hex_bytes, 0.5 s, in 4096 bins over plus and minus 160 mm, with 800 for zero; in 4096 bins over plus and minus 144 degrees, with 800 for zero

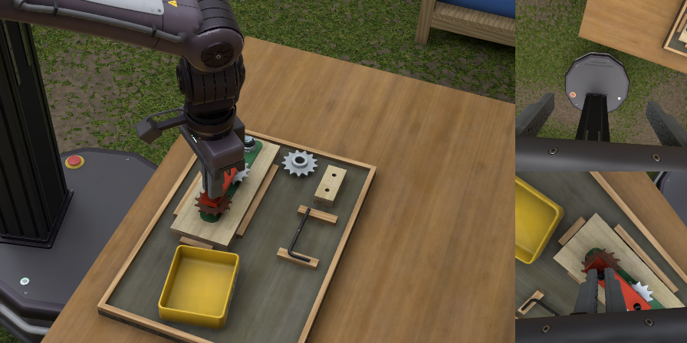R -52 872 800, 0 100 1, -49 -1 87, 8. L -88 642 1199, 0 100 0, -14 0 -99, 110. Camera 956, 1 72 69, 100 -1 0

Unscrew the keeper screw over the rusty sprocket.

8008097FC7FF804489FEF800800800800800800000
